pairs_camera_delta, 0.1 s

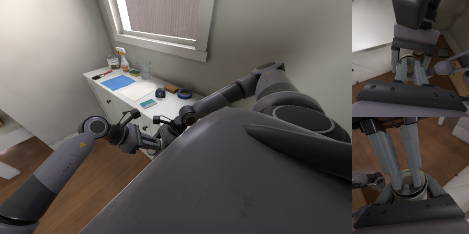R -89 140 496, -65 70 31, -35 -63 69, 75. L -90 104 463, 66 35 67, 35 64 -68, 20. Camera 1290, 0 -73 -68

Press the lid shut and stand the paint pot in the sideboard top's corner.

R: position x=-2 y=-3 z=-5 rotation rx=+0.0 ry=-0.6 rz=+0.3 grip=-14 | L: position x=+2 y=+8 z=+7 rotation rx=-0.3 ry=-0.2 rz=+0.1 grip=+1
